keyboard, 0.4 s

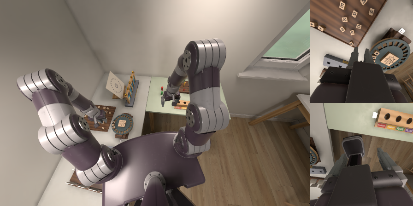R 107 639 385, 0 100 0, 97 0 23, 94. L -384 732 284, 1 100 0, 97 -1 23, 21. Base. Camera 1648, 0 86 52, 100 0 0

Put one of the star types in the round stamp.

L> a80 f11 w46 e15
